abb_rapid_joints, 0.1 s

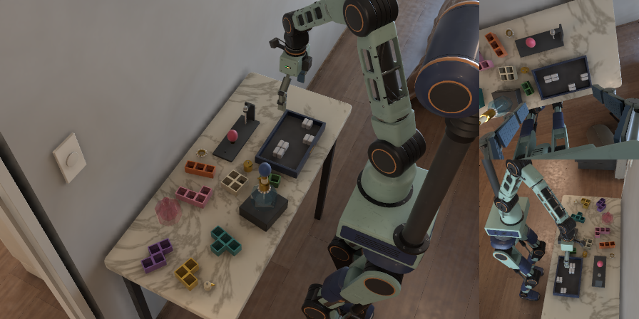R joints 19 21 -14 111 7 48 -37, 409 -228 258, 0 0 -100, 0 -100 0, 138. Torso joints 406. Base. Camera -28 911 1395, 31 -56 -77, -88 -47 -2
MoveAbsJ [19.2,21.2,-14.1,111.2,6.7,48.4,-36.9], vmax, fine, tool0;
g_MoveTo 138.0;
Set_torso [406.3];
Set_base [0.0,0.0,0.0];

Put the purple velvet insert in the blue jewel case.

MoveAbsJ [17.4,21.1,-13.4,112.3,6.4,47.3,-35.3], vmax, fine, tool0;
g_MoveTo 98.0;
